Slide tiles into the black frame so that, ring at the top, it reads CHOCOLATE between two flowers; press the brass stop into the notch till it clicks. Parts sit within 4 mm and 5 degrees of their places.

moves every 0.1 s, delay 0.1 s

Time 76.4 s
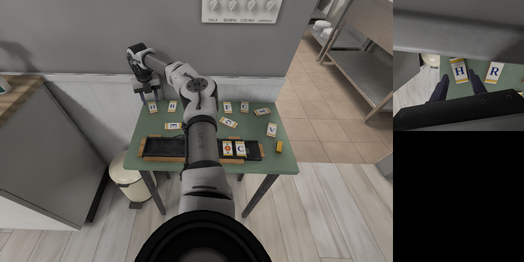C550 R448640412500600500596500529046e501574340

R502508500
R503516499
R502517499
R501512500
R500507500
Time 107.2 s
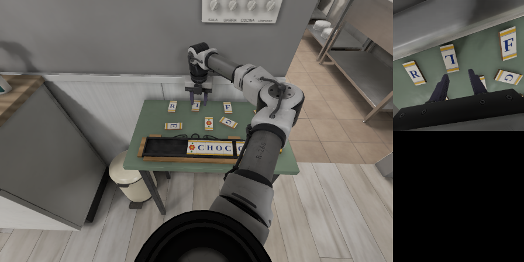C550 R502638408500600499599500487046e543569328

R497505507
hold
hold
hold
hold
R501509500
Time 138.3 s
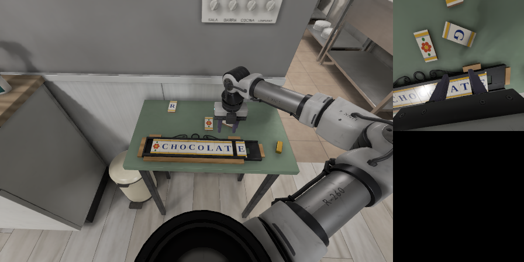C550 R528637368500600499600500495046e577563293

R470505536
R480507525501501500500
R489507514
R496505506
hold
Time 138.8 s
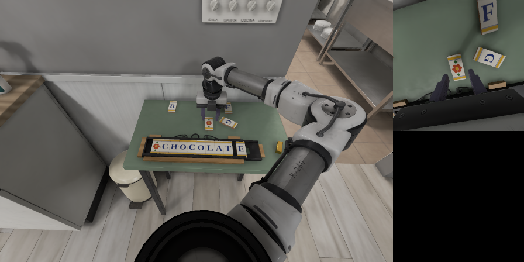C550 R514639385500600500600500494046e565567311

R500500500
hold
R500500500
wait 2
R500508500
R500516501
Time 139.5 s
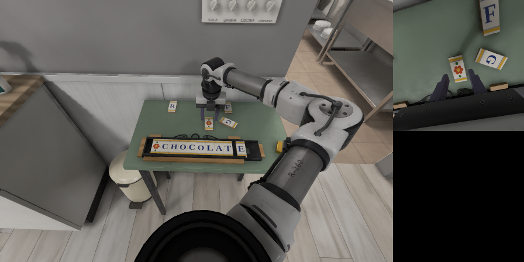C550 R514640385500600500600500494046e565567311

R499517501
R499511500
R500507500
R501505500
hold
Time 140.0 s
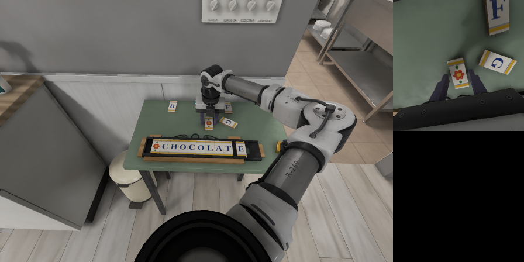C550 R514647385500600500600500494046e564570312

R500501500
R500501500500500500477
hold
hold
hold
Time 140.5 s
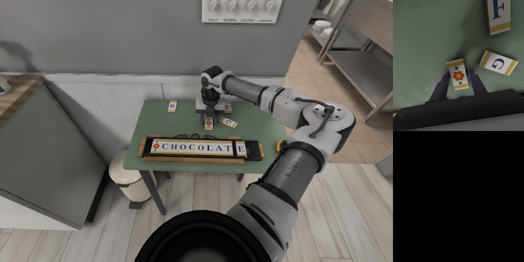C550 R514647385500600500600500494042e564571312

hold
hold
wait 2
R500489500
R502479498
R510476491
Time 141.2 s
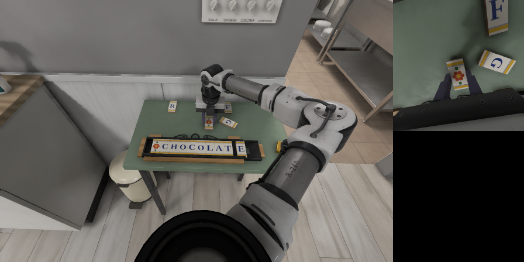C550 R514644385500600500600500494034e564570311

R520480483
R532489474e525495469
R540497467
R543500465
R543500464499499499500
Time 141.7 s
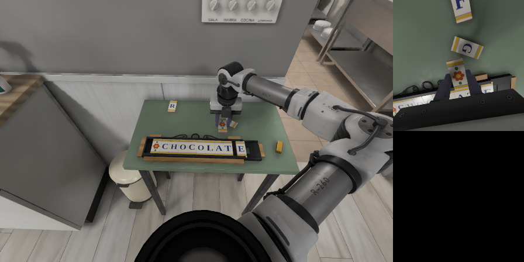C550 R529637372500600501600500494034e575565298

R543501464
R543502465
R540505468
R534507472
R523508481
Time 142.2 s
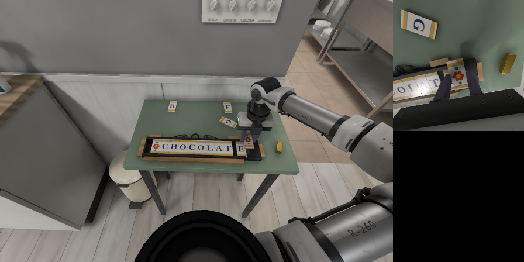C550 R551639353500600500600500495034e585564274

R513507489
R506505495
hold
hold
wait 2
R500505501505500500500
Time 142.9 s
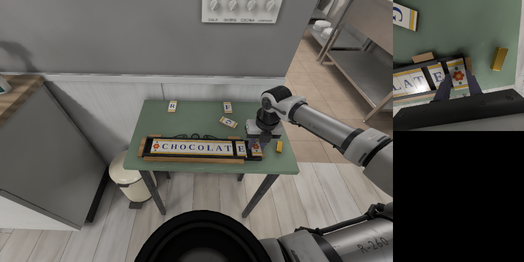C550 R556642349500600500600500495034e587565266

R501509501509500500500
R500507499507500500500
R499504497
R497504498498500500500
R496504499494500501500
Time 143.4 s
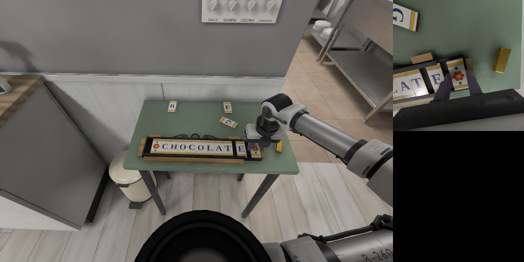C550 R556644348501600509600500495034e588567261

R493504500493500501500
R489504501495500500500
R485503501
R483502501500500500510
R485502501500500500506
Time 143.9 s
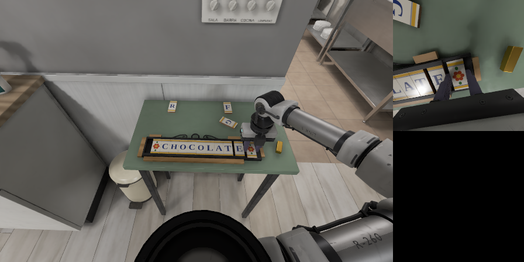C550 R552646349500600500600500495034e587567268

R488501500
R493501500
R497501500
hold
hold
